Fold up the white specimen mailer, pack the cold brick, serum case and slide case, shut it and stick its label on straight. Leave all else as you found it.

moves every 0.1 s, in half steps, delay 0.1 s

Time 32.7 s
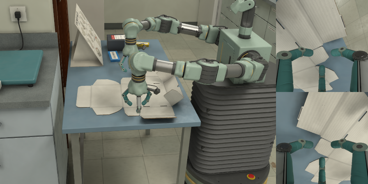C529 R493711681502599490510490401052t500467635i530517635m470517635e540661739 L502711589500599511510511401051t500534635i529483635m470483635e573659580

hold
hold
R503498502
hold
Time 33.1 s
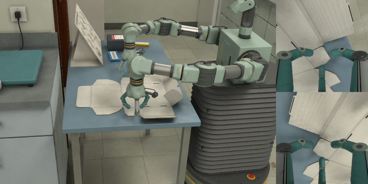C529 R492713681501599490510489401052t500467635i530517635m470517635e540662738 L501713589499599510510510401051t500534635i529483635m470483635e572660580

hold
L503498502
L506498502
hold
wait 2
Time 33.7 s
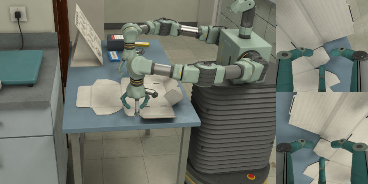C529 R492713681501599490510489401052t500467635i530517635m470517635e540662738 L501713589499599510510510401051t500534635i529483635m470483635e573660580

R500516497 L500516510
R497532490 L497532518
R498538483 L494536524
R500528480 L496526525
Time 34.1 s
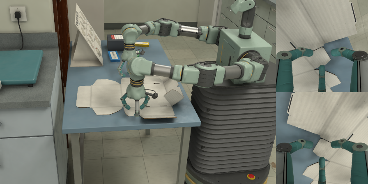C529 R492715680501599490510489401052t500467635i530517635m470517635e540663737 L501715590499599510510510401051t500534635i529483635m470483635e572661580

R504512475 L499510527
R507502475 L502502530
R506500479t500499500 L502502524
R504498488 L501500516
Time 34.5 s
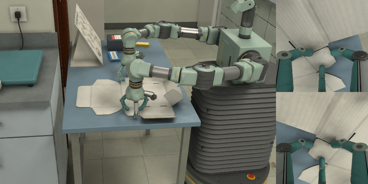C529 R492718676501599490510490401052t500466635i530517635m470517635e540666734 L500718594499599510510510401052t500534635i529483635m470483635e571663581

R505486491 L500488513
R503472492t500504499 L500474513t500496500
R504456488t500505499 L501458516t500495499
R507446485t500507498 L503448520t500494498
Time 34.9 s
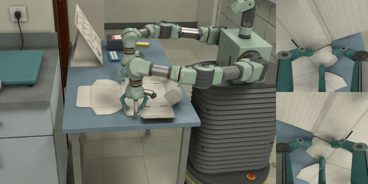C529 R492716675501599490510490401055t500461636i530517635m470517635e540663731 L500716595499600510510510401054t500538637i529483635m470483635e571661582

R509446479t500508498 L502444527t500492497
R510450475t500509497 L503450532t500491497
R509460469t500510497 L499456537t500490497
R510464465497498500500 L499464540503500500500t500489496
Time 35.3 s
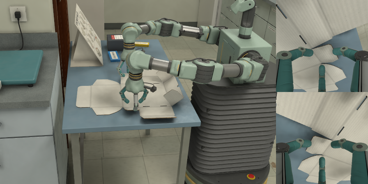C529 R492708672501600490509490401055t500461637i530517635m470517635e542658726 L499708598499600510510510401055t500539636i529483635m470483635e570657584

R509470462489498501500t500510497 L499468544512500504500
R512474459478498503500t500511497 L499474547522500507500t500489496
R511480453469500504500t500510497 L498480552530500510500t500490497
R512486449464500505500 L498486554534500511500t500493500
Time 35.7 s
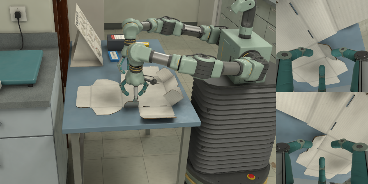C529 R492701667499599485510485402050t500469633i530517635m470517635e542656725 L499702604496599515510515402049t500530631i529483635m470483635e571655585

R512492446464500505500 L497494556533500513500t500499503
R512498446465500506500t500498504 L499498557532500514500t500503505
R513508444470502507500t500495504 L498508559529500515500t500506505
R511518443471502508500t500493504 L499518560526498515500t500509505
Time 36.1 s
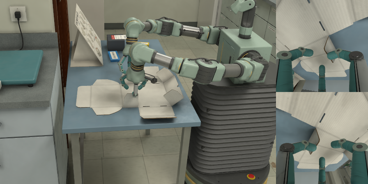C529 R494700657496594467511467406046t500476630i530517635m470517635e541662729 L498700613489594532508533406045t500524631i529483635m470483635e572660580

R512528446473502509500t500491504 L499526557523498516500t500507503
R511530453474502510500t500494502 L500530553521498516500t500506501
R511534463480502510500t500495502 L501534544517498513500
R508538471483502509500t500497501 L500538536513498513500
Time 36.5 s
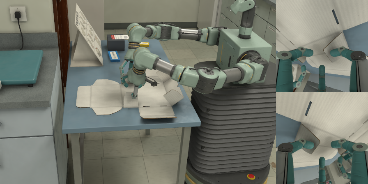C529 R495704648490588454512455411052t500467635i530517635m470517635e539671732 L497705622481588543506545411051t500534635i529483635m470483635e574669575

R507538478488502509500 L500538526509498512500t500502501
R505536484494502508500t500499501 L501536518t500501501
R505530491497500508500 L502530514502498507500
R505526494498500506500 L503524510501498506500
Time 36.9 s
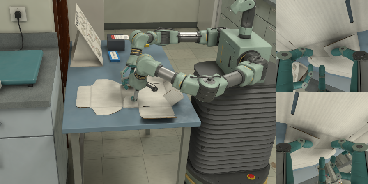C529 R495711644486585449513451414053t500464636i530517635m470517635e539677733 L497711626476585547504549413053t500536635i529483635m470483635e576675573

R502516497 L502516507
Rt500500501 Lt500501501
Rt500499501
R502510497
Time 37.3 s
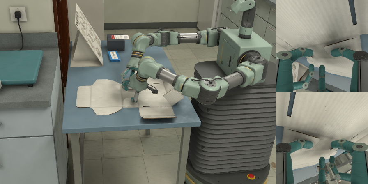C529 R495712644483584449515451414052t500466634i530517635m470517635e539678733 L497712626473584546503549413051t500534633i529483635m470483635e576676572

Lt500502503
L503510510
R504488508505500496500 L503498502500502497500t500496500i496502498m505503498
R506452528519500492500t500498503 L503478492493502492500
R519418547533500490500 L504460478485500491500t500496499m504502498
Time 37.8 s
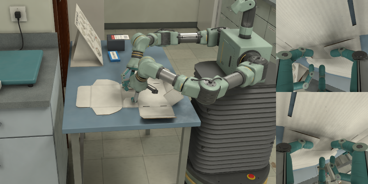C529 R495712644484586451515453413052t500466635i530517635m470517635e539678733 L497713626474585546503548412047t500531633i527484634m473484634e576676573

R539394561545502487500 L507446462473498492500i497502499m504502499
R569412551554502486500t500501499 L510454455466496494500i496503499
R599448526559500482500 L509470452462496493500m503502500
R611496500556500483500 L502488451459496494500t500498499i494504498m506503498
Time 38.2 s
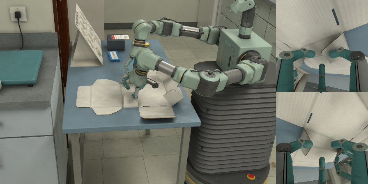C529 R502698653490596473511474404053t500465636i530517635m470517635e541660730 L498706620477592533506535407038t500528633i523487633m477487633e575667574

R609538480548500484500 L495500451458496493500t500495498i491505496m509505496
R589574473534500488500e509526429 L486508449458496493500t500493496i490506494m510506494
R566600467 L478514447458496493500t500499501i503498502m497498502
R542594472508500496500 L477512457465498493500
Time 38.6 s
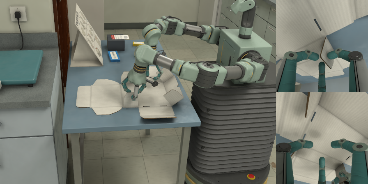C529 R520707649499600499510499401052t500466635i530517635m470517635e544656716 L496707610481598508509510401021t500523630i515492629m486491629e573659580

R522562482 L485508473i507496504m493496504
hold
hold
hold
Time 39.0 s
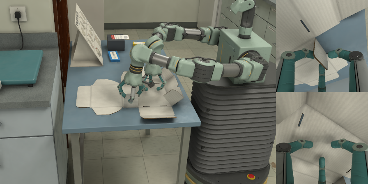C529 R522715647500600500510500401052t500466635i530517635m470517635e544661714 L494708606483599499510500400033t500525633i521488633m479488633e571657584

hold
R500506503 Lt500494500i496502500m504502500
R500514503 L500496503m504503500
R500520503 Lt500494500i495503500m504503500
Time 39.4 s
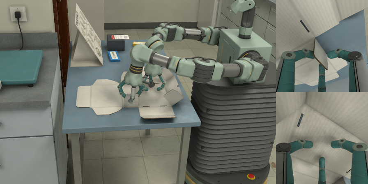C529 R522716647500600500510500401052t500466635i530517635m470517635e544661714 L494708606483599499510500400029t500522633i520489633m480488633e571657584

R502522501 Lt500496500i495503500m504503500
R502520501 Lt500497500i495503500m505502500
R503518502 Lt500497500i495503500m505502500
R503520502 L502498501t500496500i495503500m505503500
